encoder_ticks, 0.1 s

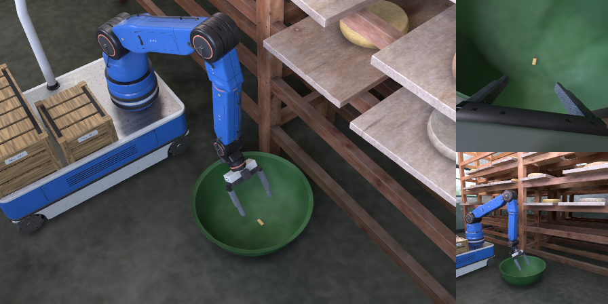R joints 75 61 123 9 -39 2, 426 -744 125, 5 -57 -82, 100 8 1, 128. Camera -231 -1722 1859, 32 56 -77, 83 -55 -6
2898,2738,3447,2153,1606,2072,128

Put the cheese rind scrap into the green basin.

2894,2680,3489,2160,1622,2067,128
